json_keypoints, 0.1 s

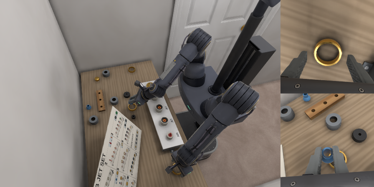R 543 -35 947, 57 -38 -73, -56 -83 -1, 20. L 390 392 858, 0 0 -100, 21 -98 0, 76. Base. Camera 648 570 1812, -16 -59 -79, -97 25 0
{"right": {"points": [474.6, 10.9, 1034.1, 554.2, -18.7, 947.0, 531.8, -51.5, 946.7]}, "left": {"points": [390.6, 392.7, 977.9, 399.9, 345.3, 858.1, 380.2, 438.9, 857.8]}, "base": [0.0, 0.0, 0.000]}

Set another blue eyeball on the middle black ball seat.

{"right": {"points": [423.4, 41.4, 1039.4, 493.8, -1.5, 951.6, 481.3, -17.2, 951.6]}, "left": {"points": [390.4, 392.5, 977.9, 399.8, 345.2, 858.1, 380.1, 438.8, 857.8]}, "base": [-0.2, 0.0, 0.000]}
